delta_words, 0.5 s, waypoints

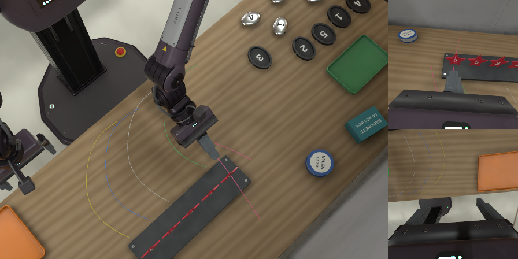R -362 983 225, 0 100 0, -73 0 -68, 110. L 55 1140 296, 54 58 -61, -75 0 -66, 0. Base. Camera 2038, 0 95 30, 100 0 0

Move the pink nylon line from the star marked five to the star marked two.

R right 0 tipaway 0 L left 1 up 1 tipaway 0 open 38 B500500500
